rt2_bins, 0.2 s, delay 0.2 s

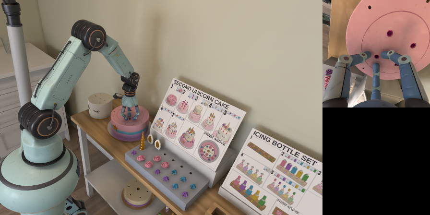R 423 199 65, 0 0 -100, 95 31 0, 28, tips 0 -22 146, 18 11 146, -19 11 146. Base. Camera 58 -828 845, 41 74 -54, 90 -43 8

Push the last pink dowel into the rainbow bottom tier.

0 116 154 139 128 128 165 205 128 127 128 131 129 129 126 129 130 128 128 128
